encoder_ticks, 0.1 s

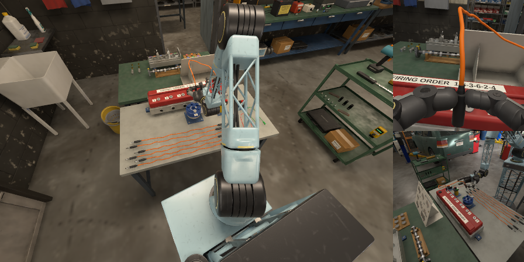R joints 28 46 6 125 -16 -72 87, 797 -219 293, 98 -12 -16, -12 -99 2, 7, tips 0 -13 156, 30 94 176, 0 17 158, -30 96 176. Torso joints 632. Base. Camera 6 170 974, 53 -27 -81, -45 -89 0
2362,2577,2122,3474,1864,1234,3034,7,0,-13,156,30,94,176,0,17,158,-30,96,176,632,0,0,2048

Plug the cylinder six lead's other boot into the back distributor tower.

2341,2675,2117,3416,1872,1098,3023,0,0,2,146,30,95,176,0,-10,140,-30,96,176,632,0,0,2048
